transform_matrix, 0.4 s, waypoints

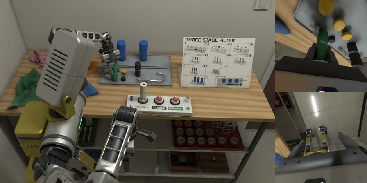R 309 -144 1112, 0 0 -100, 0 -100 0, 110. L 201 554 929, 28 -42 -87, 83 55 0, 35. Base. Camera 343 -675 1938, 0 72 -69, 100 1 1
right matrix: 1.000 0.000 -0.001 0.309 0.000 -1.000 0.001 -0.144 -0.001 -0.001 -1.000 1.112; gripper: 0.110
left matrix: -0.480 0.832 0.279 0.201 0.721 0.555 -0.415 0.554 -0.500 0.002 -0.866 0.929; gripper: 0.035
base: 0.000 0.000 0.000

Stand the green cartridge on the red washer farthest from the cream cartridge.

left matrix: -0.480 0.832 0.278 0.203 0.720 0.555 -0.417 0.552 -0.502 0.000 -0.865 0.945; gripper: 0.024
